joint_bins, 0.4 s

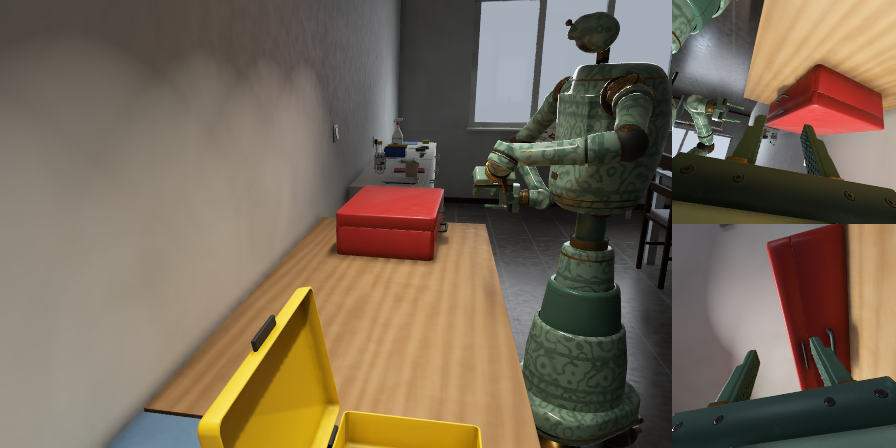R joints 32 46 -117 105 -10 -139 92, 301 -276 161, 98 -20 -2, -2 0 -100, 62. L joints 45 64 -54 90 142 -78 -57, 441 273 292, 6 -77 -64, 100 8 1, 43. Torso joints 470. Base. Camera 803 1872 621, 5 -96 -26, -100 -5 -1

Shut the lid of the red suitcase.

127 128 128 128 128 127 128 146 127 130 128 131 128 129 128 100 128 128 128 128
